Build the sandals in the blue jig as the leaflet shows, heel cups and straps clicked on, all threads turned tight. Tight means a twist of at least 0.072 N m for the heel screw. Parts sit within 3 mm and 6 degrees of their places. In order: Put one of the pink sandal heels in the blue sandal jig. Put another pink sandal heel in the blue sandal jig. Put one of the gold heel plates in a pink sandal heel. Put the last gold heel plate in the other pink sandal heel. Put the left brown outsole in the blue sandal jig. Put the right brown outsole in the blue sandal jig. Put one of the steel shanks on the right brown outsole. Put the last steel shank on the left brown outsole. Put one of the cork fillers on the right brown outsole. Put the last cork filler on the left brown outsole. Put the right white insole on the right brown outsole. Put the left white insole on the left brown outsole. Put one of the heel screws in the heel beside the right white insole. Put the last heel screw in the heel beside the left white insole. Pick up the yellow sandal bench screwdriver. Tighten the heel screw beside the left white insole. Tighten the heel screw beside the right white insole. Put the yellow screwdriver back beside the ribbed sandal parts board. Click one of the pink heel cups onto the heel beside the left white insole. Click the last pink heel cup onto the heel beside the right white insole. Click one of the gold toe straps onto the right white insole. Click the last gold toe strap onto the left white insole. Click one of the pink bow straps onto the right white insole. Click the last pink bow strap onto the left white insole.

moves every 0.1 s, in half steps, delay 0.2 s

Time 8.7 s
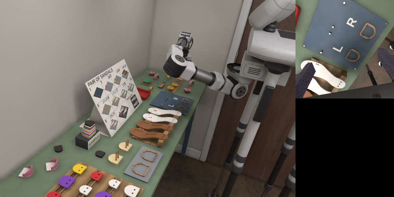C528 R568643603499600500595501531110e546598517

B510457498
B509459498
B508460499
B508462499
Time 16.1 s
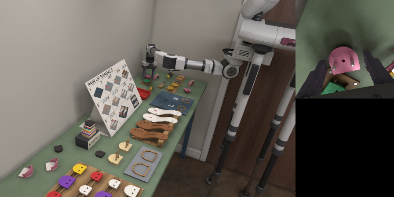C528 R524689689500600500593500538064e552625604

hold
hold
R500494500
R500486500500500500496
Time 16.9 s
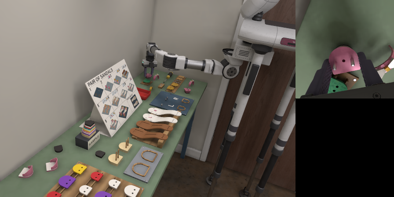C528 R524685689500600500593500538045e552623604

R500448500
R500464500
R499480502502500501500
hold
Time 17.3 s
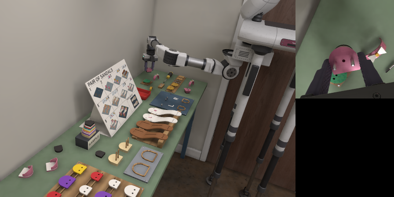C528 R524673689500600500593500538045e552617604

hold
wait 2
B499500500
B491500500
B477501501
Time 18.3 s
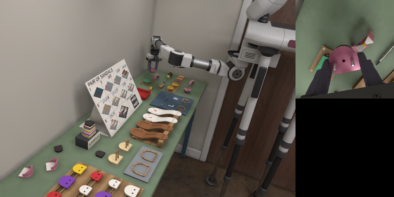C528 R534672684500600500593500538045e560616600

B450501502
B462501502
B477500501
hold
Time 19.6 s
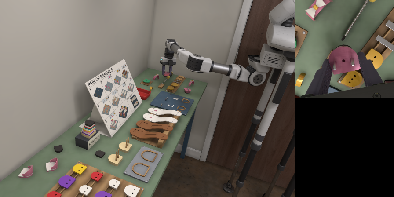C528 R557672672500600500592500539045e586616587

R522494446501558498500
R531498424501574498500e502498417
R537502411501580498500e507496406
R541502406501586498500e513502402
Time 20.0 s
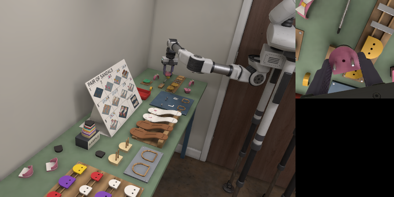C528 R560670666500600501599500514045e586616580

R541502404501592498500e518512399
R541502406499594498500e522514404
R539502405499594498500e527512408
R539504405499596498500e536510408
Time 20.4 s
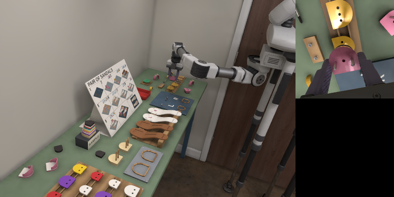C528 R568670646500600501588501453045e589617559

R538502407501596498500e540510408
R541504406501594498500e548512408
R540502408501592498500
R540512410501590498500
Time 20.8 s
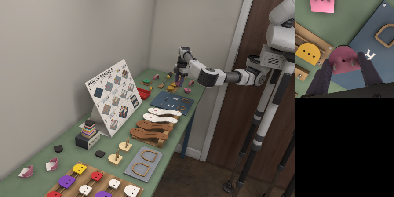C528 R577671626500600500537500407045e596619539

R532518420501584498500e555522429
R522538446501558498500
R511550476500528500500
R504548495
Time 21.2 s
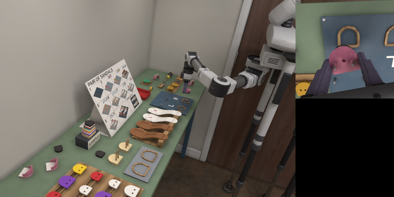C528 R585674606500600500468500405045e610625519

R501532498
R501514498
R500506500
hold
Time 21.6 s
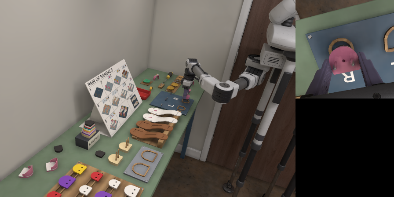C528 R586683604500600500462500408045e611629518

hold
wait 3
R501502504
R504506507501502502500
R504508507
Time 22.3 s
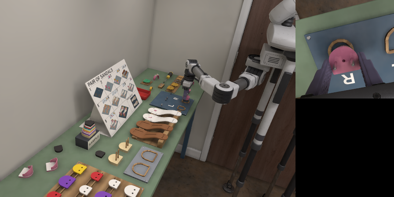C528 R586683604500600500462500408045e611629518

R503510503
R500512500
R500512500
R500510500
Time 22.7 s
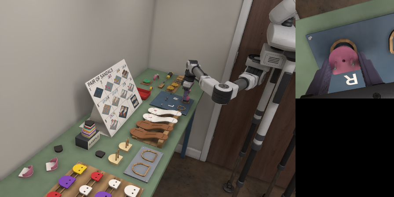C528 R587685606499600501461500408045e611630518

R500510500
R500510500
hold
R500500500
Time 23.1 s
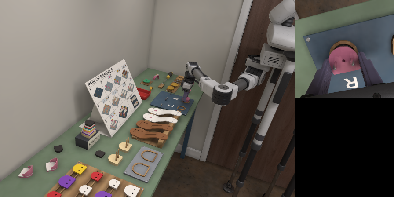C528 R587687606499600501461500408045e611631518

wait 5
R500500500500500500519
hold
hold
hold
hold
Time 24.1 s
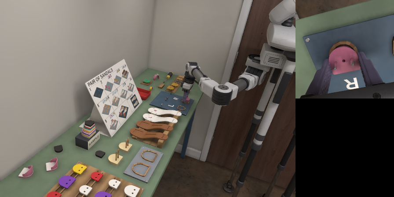C528 R587688606499600501461500408045e611632518

hold
R500498500
R500490500
R500476500
R499456504500496500500
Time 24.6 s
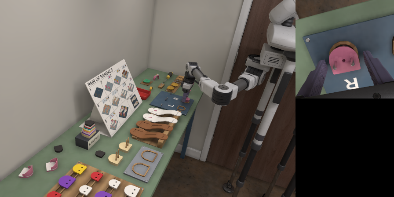C528 R587688606499600501461500408064e611632518

R500440508500488500500
R502450515500458500500
R504472522500428500500e482476520
R506490529498412499500
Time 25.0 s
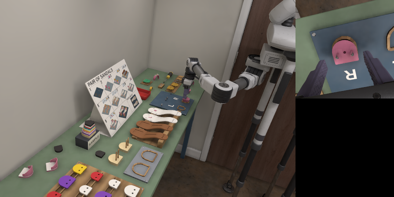C528 R587679606498600501465500406064e610628519

R509496534498408499500
R508498536499408502500
R507500533499408502500
R507500531500408500500e479492527
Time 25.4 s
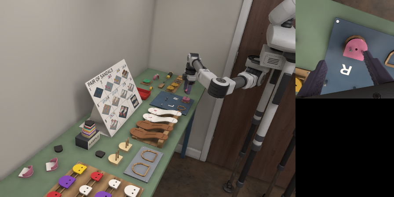C528 R588675612499600500522500403064e605624524

R507500531500408500500e479490527
R507500533499408502500e479492529
R507502533501408502500e482494532
R507500533501406502500e483494530
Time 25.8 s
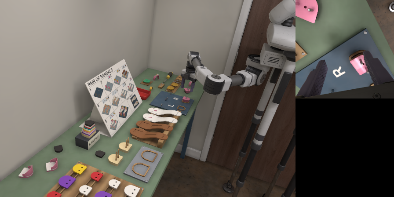C528 R589675619499600499578501438064e601623531

R507500533500406500500e482494532
R507498533500408500500e483494530
R509502532500408500500e485496531
R507502533501408502500e486494533
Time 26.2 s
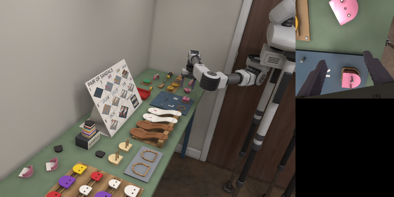C528 R591675626499600499600501501064e597622537

R507500533501408502500e486492531
R507498533500408500500e486494533
R507498533500408500500e486490531
R509504534501408502500
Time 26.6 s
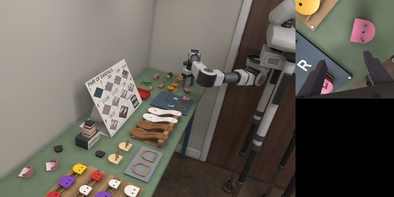C528 R592675633499600499577501563064e593621544

R508504536501408502500
R507506531499416502500
R504510522500428500500e493494523
R502512513502450501500e497496510
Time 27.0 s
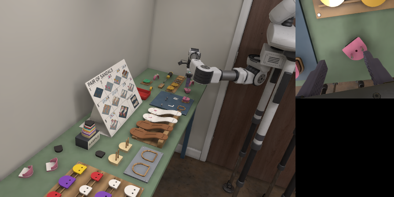C528 R594676641499600500521500598064e591619551

R502512507502474501500e499502504
Re499504502
R499504502500498500500
R500502500
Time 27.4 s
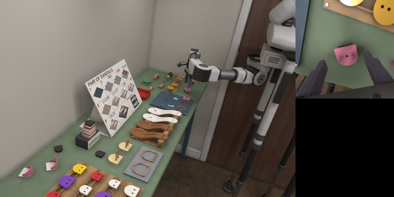C528 R595678644499600500483500599064e589619555

hold
hold
hold
R500508500
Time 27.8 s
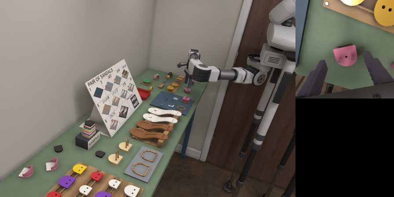C528 R595679644499600500482500598064e589620555

R501516502
R501530502
R502538501
R502538501
R502530501
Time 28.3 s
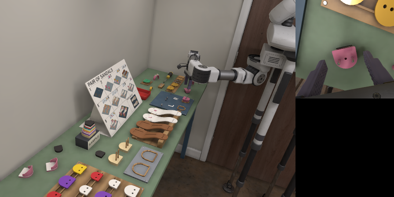C528 R595682645499600500482500598064e589621555

R500522500
R500516500
hold
R500502500
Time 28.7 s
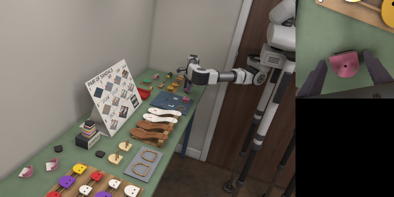C528 R595689645499600500482500598064e589625555

hold
hold
R500500500500500500478
hold
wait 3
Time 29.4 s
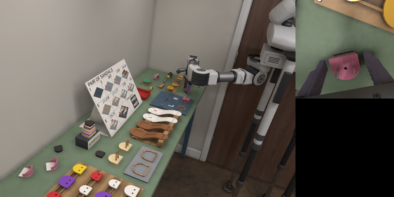C528 R595690645499600500482500598064e589626555

hold
R500494500
R500482500500500500496
R498460499
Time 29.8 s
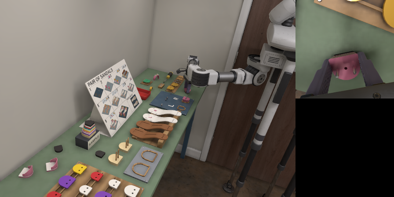C528 R595690645499600500482500598045e589626555

R498436499
R493428481500506500500e507460477
R484436449500514500500e519460449
R476456420500520500500
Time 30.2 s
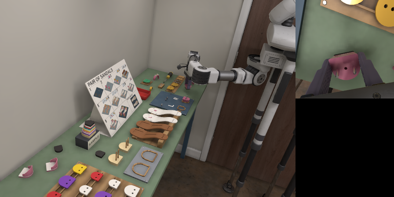C528 R595678643499600500484500599045e590620554

R472480404501524498500
R468494399501526498500
R468502397498526499500e553508407
R468502397498526499500e559502415
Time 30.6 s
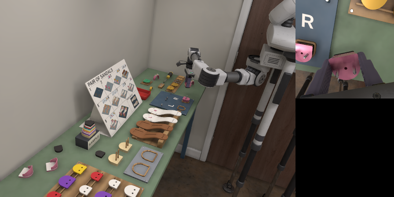C528 R590672627499600501498499600045e595618540

R468500397500528500500e564502417
R468500397500528500500
R468498397500526500500
R470506397498526499500
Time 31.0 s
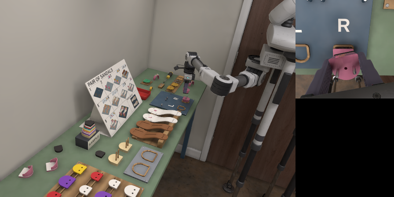C528 R583672605499600501518499598045e608620521

R469512401498526499500e561508449
R477528422500522500500
R488546457
R496550486
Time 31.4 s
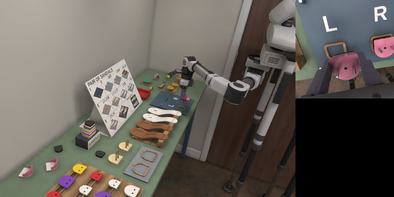C528 R577674583499600500536500593045e622622508

R499538498
R500522500
R500510500
R499504502
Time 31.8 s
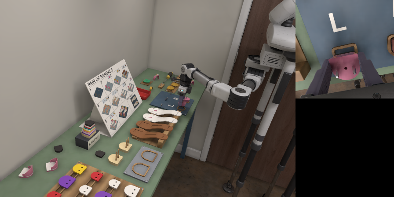C528 R576683580499600500538500592045e626628505

hold
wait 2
R500502500
R500508500498502499500
R502510501
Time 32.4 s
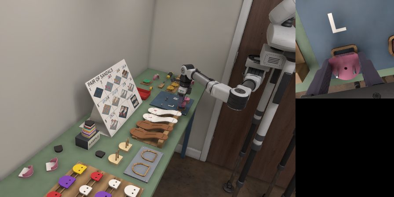C528 R576684580499600500538500592045e626629505

R502512501498500501500
R502512501
R500512500
R500510500
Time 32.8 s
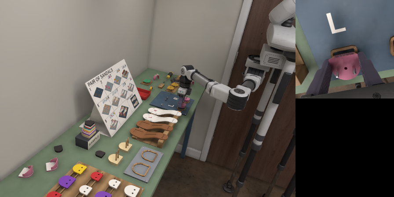C528 R576686580499600499539501592045e625629506

R500508500
hold
hold
R500502500500500500519
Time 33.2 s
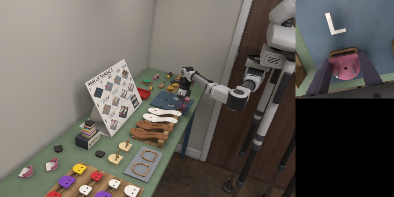C528 R576688580499600499539502592045e625630506

hold
hold
hold
hold
hold
